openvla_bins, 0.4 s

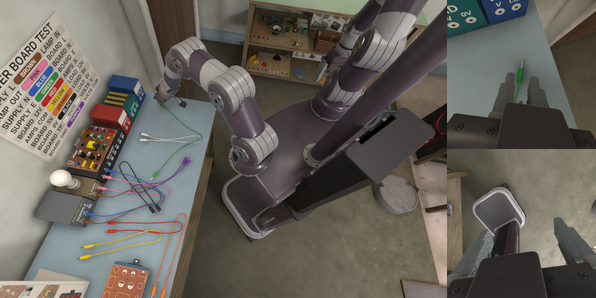R 457 -321 896, -3 44 90, 97 -20 13, 94. L -301 -239 1009, -41 9 91, 63 -69 36, 23. Base. Camera 872, 4 -44 -90

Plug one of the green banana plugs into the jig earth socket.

128 128 128 128 128 128 255 124 131 141 127 129 128 63 128 128 128
